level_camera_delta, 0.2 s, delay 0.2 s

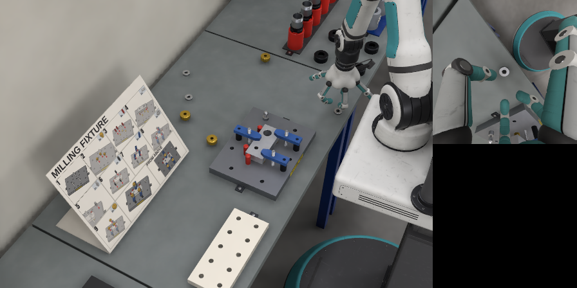R 358 1434 1405, -1 100 0, -52 -1 -85, 47, tips 0 -36 138, 113 -37 129, 17 23 133, -18 24 133, -112 -37 129. Base. Camera 1497, -2 76 65, 100 2 0

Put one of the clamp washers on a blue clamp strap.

R508537504501500500486t500505495i499501502m497496498r503496498l501500501 B500500500
